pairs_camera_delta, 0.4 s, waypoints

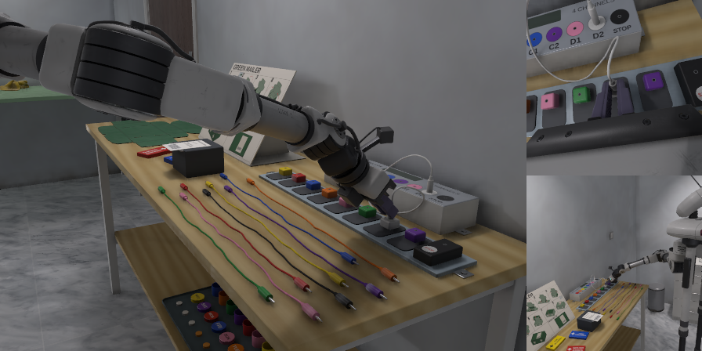R 236 64 873, 63 58 52, 48 25 -84, 11. Base. Camera 368, 0 -96 -30

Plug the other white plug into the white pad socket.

position x=-1 y=-3 z=-1 rotation rx=+0.1 ry=+0.0 rz=-0.1 grip=+11 | base forward=+0 left=+0 turn_left=+0.0
